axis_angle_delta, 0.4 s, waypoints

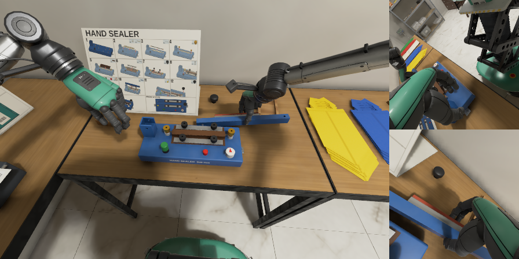R 574 -141 48, -14 -1 -99, 99 6 -14, 38, tips 15 19 124, 24 71 126, 6 72 125, -10 42 56, -22 42 51. L 406 244 173, 0 1 -100, 34 94 1, 38, tips 15 -20 125, 24 -73 125, 6 -73 125, -10 -41 66, -22 -39 59. Base. Head 4 43. Camera 152 7 495, 61 6 -79, 8 -100 -1

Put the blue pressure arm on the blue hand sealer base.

right position: 2.8 6.6 13.0; rotation: -0.07 0.47 0.88 16.2; gripper: 2.3; thumb: 0.3 3.2 -0.9; index: -0.2 -1.7 -0.4; middle: 0.0 -1.6 -0.5; ring: 0.0 0.0 0.1; little: 0.1 0.0 0.0
left position: -1.9 -11.3 -0.5; rotation: 0.79 -0.60 -0.10 26.5; gripper: 3.9; thumb: 0.0 0.0 0.0; index: 0.0 0.0 0.0; middle: 0.0 0.0 0.0; ring: 0.0 0.0 0.0; little: 0.0 0.0 0.0
